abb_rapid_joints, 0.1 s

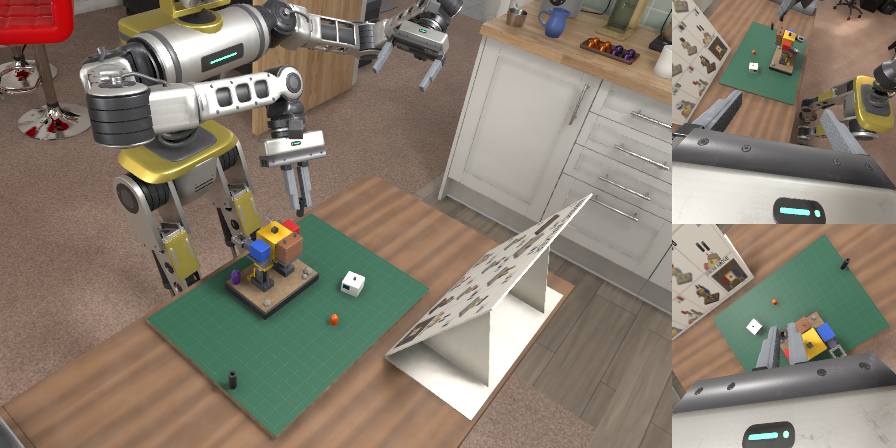R joints 110 33 -100 120 -104 94 111, 439 -132 1044, 46 -22 -86, -43 -90 0, 13. L joints 44 64 -10 101 -54 99 -48, 384 271 1142, 3 -80 -59, -100 -4 0, 110. Torso joints 416. Base. Camera 920 -766 1666, -41 65 -64, 79 60 10
T_ROB_R: MoveAbsJ [109.9,33.2,-100.1,119.9,-104.0,93.6,110.9], vmax, fine, tool0;
T_ROB_R: g_MoveTo 12.7;
T_ROB_L: MoveAbsJ [44.3,64.4,-9.6,100.6,-54.5,99.2,-47.9], vmax, fine, tool0;
T_ROB_L: g_MoveTo 110.0;
Set_torso [415.6];
Set_base [0.0,0.0,0.0];

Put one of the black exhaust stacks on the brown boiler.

T_ROB_R: MoveAbsJ [107.7,35.3,-102.0,122.5,-107.8,91.5,110.4], vmax, fine, tool0;
T_ROB_R: g_MoveTo 0.2;
